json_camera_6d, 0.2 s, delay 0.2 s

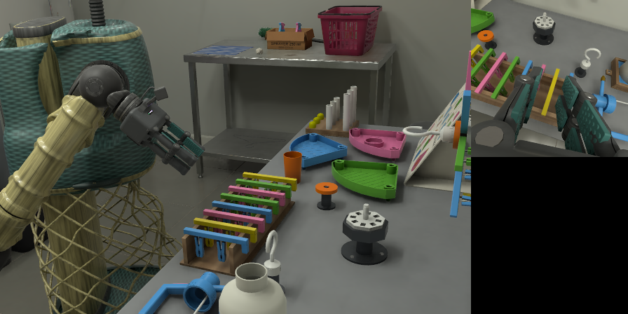R -99 0 1110, 77 63 8, -30 47 -83, 30. Camera 615, -5 -93 -36
{"arm": {"position": [-0.099, 0.000, 1.110], "rotation": [0.557, -0.616, -0.558, -0.303, 0.474, -0.827], "gripper": 0.030}}

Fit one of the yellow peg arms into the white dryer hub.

{"arm": {"position": [-0.077, 0.059, 1.111], "rotation": [0.580, -0.618, -0.531, -0.401, 0.351, -0.846], "gripper": 0.031}}
